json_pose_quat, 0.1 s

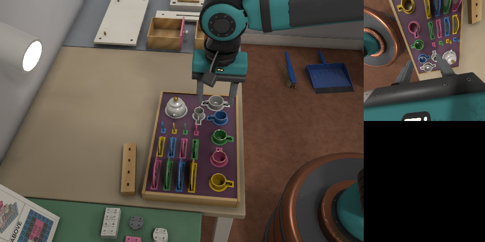R 552 -43 167, 0 0 -100, 100 3 0, 60. Camera 560 504 731, 8 -64 -77, -99 -12 0
{"arm": {"position": [0.552, -0.043, 0.167], "rotation": [0.000, -0.697, -0.717, -0.002], "gripper": 0.060}}

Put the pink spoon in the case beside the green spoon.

{"arm": {"position": [0.548, -0.043, 0.173], "rotation": [0.001, -0.697, -0.717, -0.001]}}
